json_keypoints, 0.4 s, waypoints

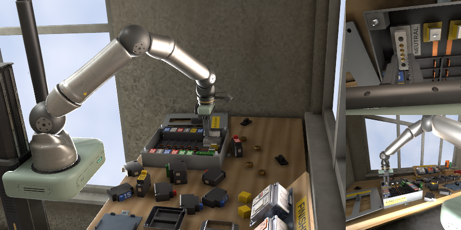R 496 367 62, -1 0 -100, -1 -100 0, 15. Camera 779 -1079 703, -26 90 -36, 97 25 -7
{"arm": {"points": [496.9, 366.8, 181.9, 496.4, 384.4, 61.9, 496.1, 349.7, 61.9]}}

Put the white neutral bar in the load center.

{"arm": {"points": [497.3, 367.2, 166.2, 497.0, 377.5, 46.3, 496.8, 357.5, 46.2]}}
